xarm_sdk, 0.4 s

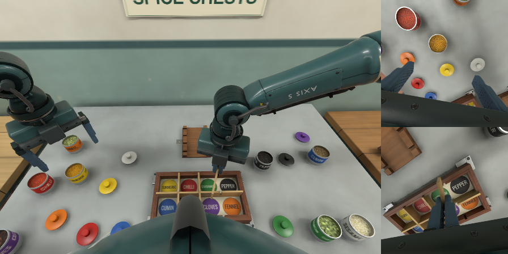R 354 -75 90, -3 0 -100, -29 -96 0, 4. L 367 301 149, 0 0 -100, 70 -71 0, 110. Base. Head 0 46. Camera 110 0 501, 70 0 -72, 0 -100 0
right.set_servo_cartesian([353.9, -74.6, 90.1, 179.7, 1.4, -16.8])
right.set_gripper_position(30)
left.set_servo_cartesian([367.3, 301.0, 149.0, 179.9, 0.1, 44.7])
left.set_gripper_position(850)
base.move(0.0, 0.0, 0.0)
head.move(-0.1, 45.9)

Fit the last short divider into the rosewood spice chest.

right.set_servo_cartesian([326.8, -83.8, 74.9, 179.7, 2.2, 1.1])
right.set_gripper_position(0)
left.set_servo_cartesian([367.3, 301.0, 149.1, 179.9, 0.1, 44.7])
